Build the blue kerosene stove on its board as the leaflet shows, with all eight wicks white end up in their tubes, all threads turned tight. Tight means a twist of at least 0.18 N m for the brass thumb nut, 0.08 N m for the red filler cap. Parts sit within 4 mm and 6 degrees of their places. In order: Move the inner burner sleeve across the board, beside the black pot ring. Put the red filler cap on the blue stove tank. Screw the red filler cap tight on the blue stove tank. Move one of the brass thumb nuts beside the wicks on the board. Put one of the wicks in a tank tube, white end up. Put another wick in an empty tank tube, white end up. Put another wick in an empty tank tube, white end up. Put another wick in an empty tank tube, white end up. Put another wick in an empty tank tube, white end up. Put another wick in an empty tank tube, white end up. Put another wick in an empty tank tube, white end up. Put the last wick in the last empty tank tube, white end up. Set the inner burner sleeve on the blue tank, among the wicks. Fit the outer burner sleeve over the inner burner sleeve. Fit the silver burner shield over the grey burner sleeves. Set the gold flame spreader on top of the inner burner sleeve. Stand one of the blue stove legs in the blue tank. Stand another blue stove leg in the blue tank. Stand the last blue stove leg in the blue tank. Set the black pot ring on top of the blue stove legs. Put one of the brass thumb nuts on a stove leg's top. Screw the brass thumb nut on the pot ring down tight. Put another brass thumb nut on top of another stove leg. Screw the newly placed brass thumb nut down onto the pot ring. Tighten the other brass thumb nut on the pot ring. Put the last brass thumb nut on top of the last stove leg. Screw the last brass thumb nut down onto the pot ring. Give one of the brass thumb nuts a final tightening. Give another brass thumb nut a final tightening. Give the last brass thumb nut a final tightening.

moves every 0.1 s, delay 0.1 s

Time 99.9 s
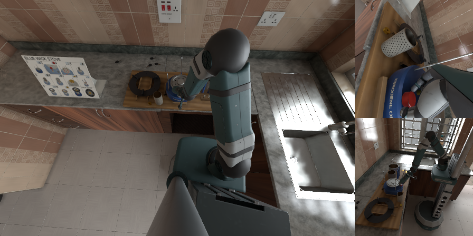C568 R502682369524593527428498570025t515519624i515574625m507544572e524550308 E512567

Rm500500502
hold
R500495499t500503500i500497500
R501487496t501512498i501488498m500500498
R503476495500501500500t500505499i500495499m499500500
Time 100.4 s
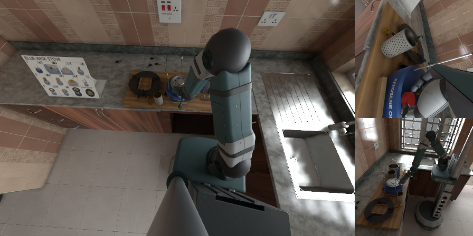C568 R502680368524593527428498570019t515523624i515570625m507544574e525548305 E512567

R505465497499502500500t501514497i502486497m500500498
R510463508498504500500t499495501i499505501m500500501
R515470526496507500500m500500501
R519481542495510500500
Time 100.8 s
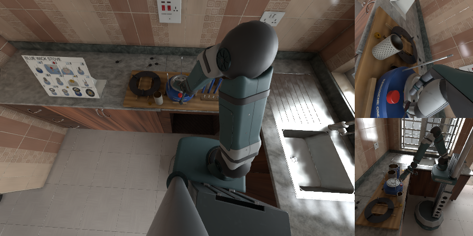C568 R505667370524594524431499572010t515529623i516565624m506544573e529541298 E512567

R521490550495510501500t500496501
R522494551495510501500
R522495551495510501500
R522497551495509501500
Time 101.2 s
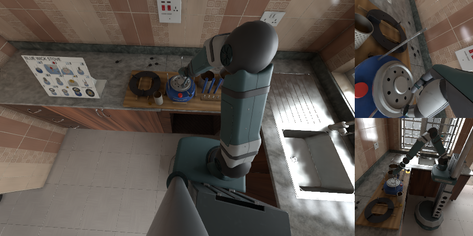C568 R513663390526596512442505582020t515523624i515571625m506544574e533544303 E512567

R521501551496508501500
R517509549497506500500
R512519546498505500500
R507530542499503500500
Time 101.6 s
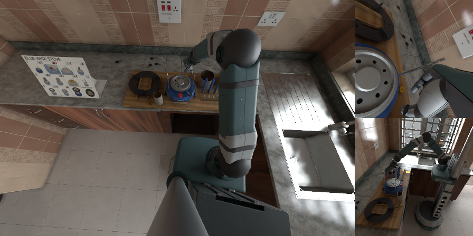C568 R521665410526597503451510587020t515522625i515571625m506544574e535554315 E512567

R503538537500502500500
R501541532
R499539529
R499532523
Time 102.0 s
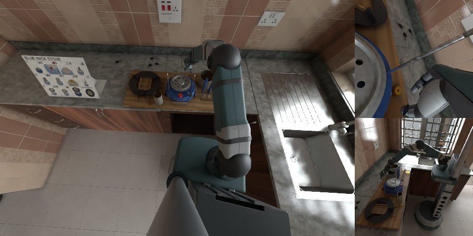C568 R522680425526597501454512588020t515523625i515571625m506544574e535573328 E512567

R499524517
R499514510
R499506504
hold
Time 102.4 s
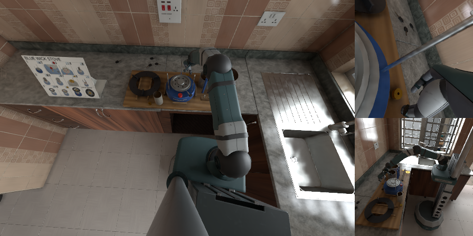C568 R522689432526597501454511588020t515523625i515571625m506544574e535586334 E512567

hold
hold
R498505500
R496511499
